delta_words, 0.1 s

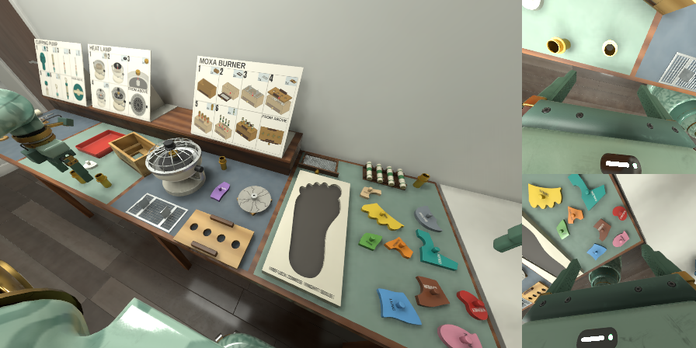R 422 267 74, 0 100 1, 72 0 -69, 110. L -597 389 398, -1 100 1, 93 1 -36, 110. Base. Head 20 45. Camera 506, 0 70 71, 100 0 0

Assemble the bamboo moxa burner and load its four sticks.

R near 1 L near 1 tipaway 0 B518504490
